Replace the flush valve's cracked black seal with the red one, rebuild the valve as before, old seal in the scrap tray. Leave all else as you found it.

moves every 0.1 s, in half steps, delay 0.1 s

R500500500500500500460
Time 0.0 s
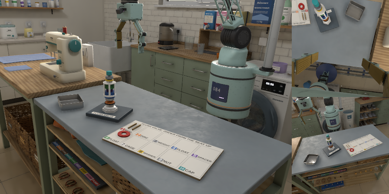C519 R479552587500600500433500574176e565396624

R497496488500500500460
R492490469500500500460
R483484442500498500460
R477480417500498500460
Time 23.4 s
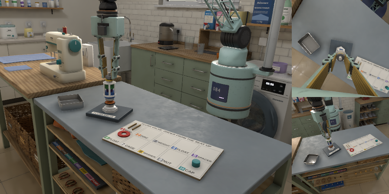C519 R461567523500600500594500466033e545427585

hold
hold
R500500500500488500500
R500498500500472500500
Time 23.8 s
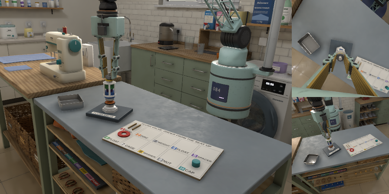C519 R461567523500600500594500467032e545427585

R500496500500450500500
R500496500498430501500
R500496500498418501500
R500496500500416500500
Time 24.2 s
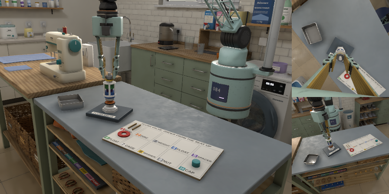C519 R461567523500600500600500506032e545427585

R500496500500416500500
R500496500500416500500
R500496500500414500500
R500496500500414500500
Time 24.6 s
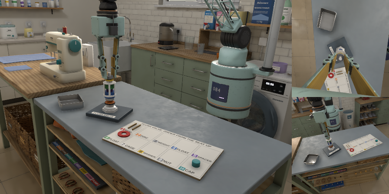C519 R461567523500600500578500562032e545427585

R500496500500416500500
R500496500500416500500
R502496499500416500500
R503496501500416500500
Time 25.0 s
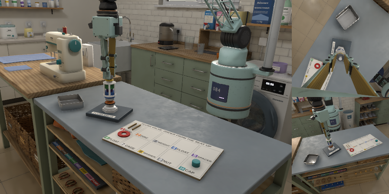C519 R461567522500600500528500596032e545427585

R501496502500416500500
R501496502500414500500
R501496502500414500500
R501496502500416500500
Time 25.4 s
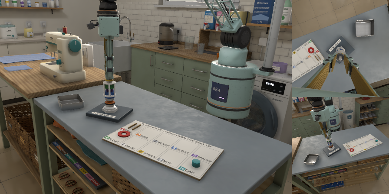C519 R461567522500600500468500595032e545427585

R501496502500416500500
R501496502500416500500
R501496502500416500500
R501496502500416500500
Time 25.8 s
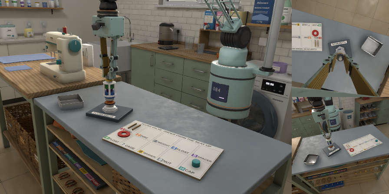C519 R461567522500600500420500560032e545427585

R501496502500414500500
R501496502500414500500
R501496502500416500500
R501496502500416500500
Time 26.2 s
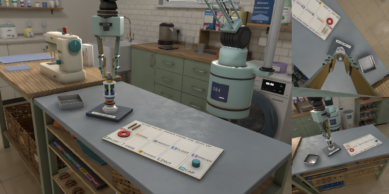C519 R461567522500600500400500503032e545426585

R499496503500416500500
R499496503500416500500
R499496503500416500500
R500496500500416500500
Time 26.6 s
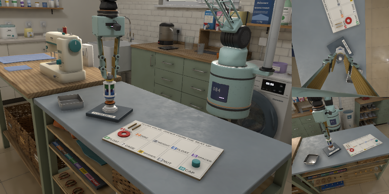C519 R461567522500600500416500445032e545426585

R498496501500414500500
R498496501500416500500
R498496501500416500500
R498496501501416502500
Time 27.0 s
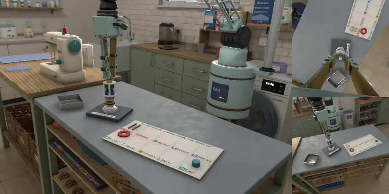C519 R461567522500600500463500407032e545426585

R498496501501414502500
R498496501500416500500
R498496501500416500500
R498496501501436502500
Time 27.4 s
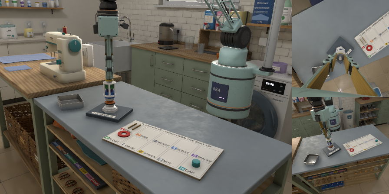C519 R461567522500600499522499403032e545426585

R500496500501468502500
hold
hold
R500500500500500500500
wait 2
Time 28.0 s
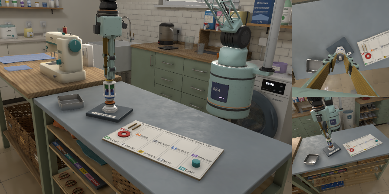C519 R461567522500600500543500410032e545426585

hold
R500500500500500500513
hold
hold
hold
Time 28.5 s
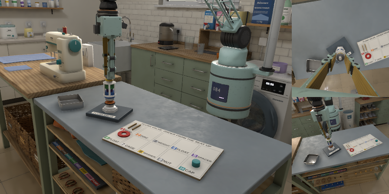C519 R461566522500600500543500410045e545426585

R500500500500502500500
R500500500500516500500
R500500500500532500500
R500500500500554500500
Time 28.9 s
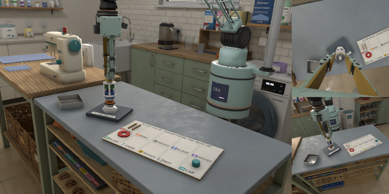C519 R461566522500600500536500407045e545426585

R500500500500574500500
R500500500500584500500
R500500500500584500500
R500500500500584500500
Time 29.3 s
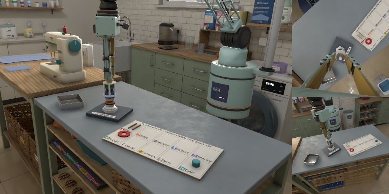C519 R461567522500600500485500401045e545426585

R500500500500584500500
R500500500500584500500
R500500500500584500500
R500500500500584500500
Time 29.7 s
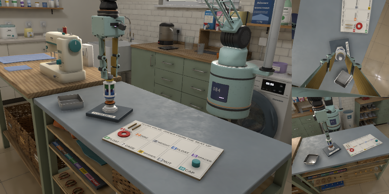C519 R461567522500600500431500427045e545426585

R500500500500586500500
R500500500500586500500
R500500500500584500500
R500500500500584500500
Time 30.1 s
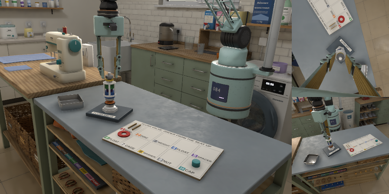C519 R461567522500600500402500481045e545426585

R500500500500584500500
R500500500500584500500
R500500500500584500500
R500500500500584500500
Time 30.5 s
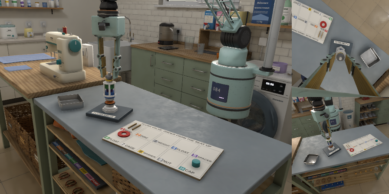C519 R461567522500600500408499540045e545426585

R500500500500584500500
R500500500500584500500
R500500500500584500500
R500500500500584500500
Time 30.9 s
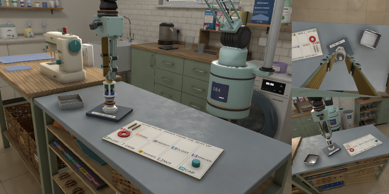C519 R461566522500600500448499585045e545426584

R500500500500584500500
R500500500500584500500
R500502500498584501500
R500502500498584501500
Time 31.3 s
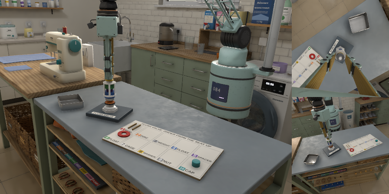C519 R461566522500600501506499600045e545427584

R500500500500584500500
R500498500500584500500
R500500500500586500500
R500500500500584500500
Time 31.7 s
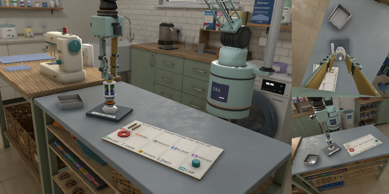C519 R461567522500600500562500579045e545427584

R499500498500584500500
R500500500500584500500
R501500502498584501500
R500500500498584501500
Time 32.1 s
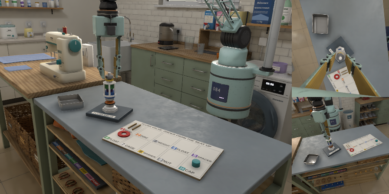C519 R461566522500600500596500529045e545427584

R500500500500584500500
R500500500500582500500
R500502500500558500500
hold
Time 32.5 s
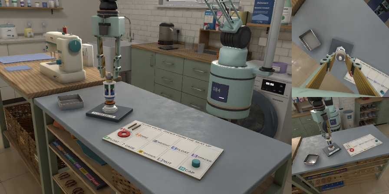C519 R461567523500600500596500471045e545427585

R499500498500504500500
R500500500500500500460
R500498500500500500460
R500500500500500500460
hold
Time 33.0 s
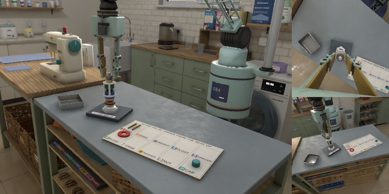C519 R461567522500600500594500466045e545427585

R500500500500500500466
hold
R500500500500498500500
R500498500500486500500
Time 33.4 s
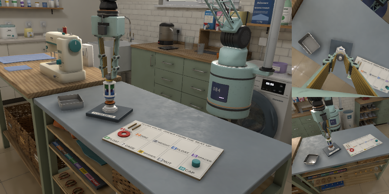C519 R461567522500600500594500466032e545427585

R500498500500470500500
R500496500500448500500
R500496500500428500500
R500496500500418500500
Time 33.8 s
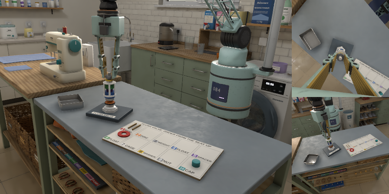C519 R461567522500600500599500486032e545426585

R500496500500416500500
R500496500500416500500
R500496500500414500500
R500496500500414500500
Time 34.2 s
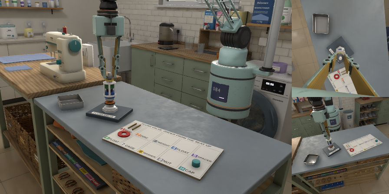C519 R461566522500600500590500544032e545426585

R500496500500416500500
R500496500500416500500
R500496500500416500500
R500496500500416500500
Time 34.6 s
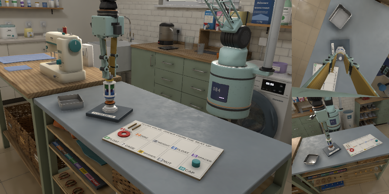C519 R461566522500600500548500588032e545426585

R500496500500416500500
R500496500500414500500
R500496500500414500500
R500496500501416502500
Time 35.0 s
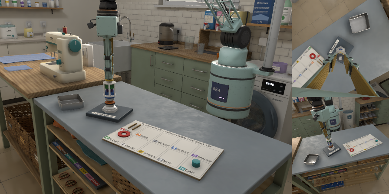C519 R461566522500600500489500599032e545426585

R500496500501416502500
R500496500500416500500
R500496500500416500500
R500496500501416502500
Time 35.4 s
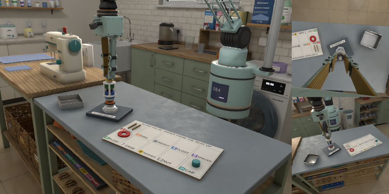C519 R461566522500600500434500575032e545426585

R500496500500416500500
R500496500500416500500
R500496500501414502500
R500496500500414500500
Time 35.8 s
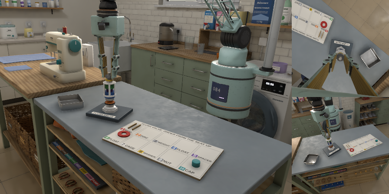C519 R461566522500600500403500525032e545426585

R500496500500416500500
R500496500501416502500
R500496500500416500500
R500496500500416500500
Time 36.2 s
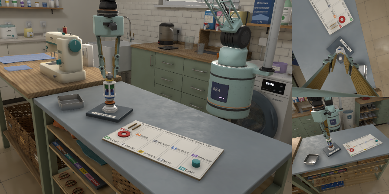C519 R461566522500600500407500464032e545427585

R500496500500416500500
R500496500500414500500
R500496500500414500500
R500496500500416500500
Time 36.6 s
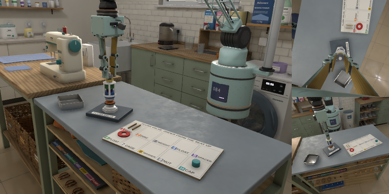C519 R461566522500600500444500417032e545427585

R500496500500416500500
R500496500500416500500
R500496500500416500500
R500496500500416500500
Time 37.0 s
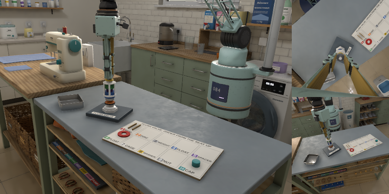C519 R461566522500600500501500400032e545427585

R500496500500440500500
R500496500500472500500
hold
hold
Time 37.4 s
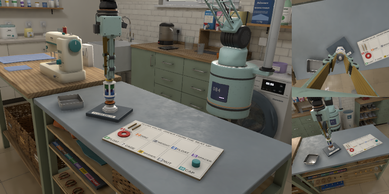C519 R461566522500600500543500409032e545426585

R500500500
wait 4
R500500500500500500513
hold
hold
hold
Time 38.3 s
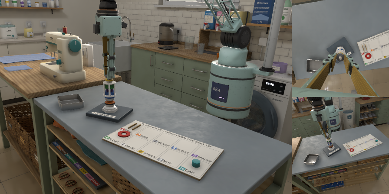C519 R461566522500600500543500410037e545427585

hold
hold
R500500500500508500500
R500500500500524500500
R500500500500546500500
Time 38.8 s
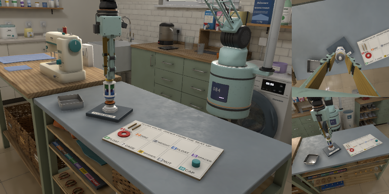C519 R461566522500600500539500408045e545427585

R500500500500568500500
R500500500500580500500
R500500500500584500500
R500500500500584500500
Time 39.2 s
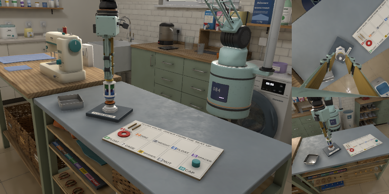C519 R461566522500600500491500400045e545427585

R500500500500584500500
R500500500500584500500
R500500500500586500500
R500500500500586500500
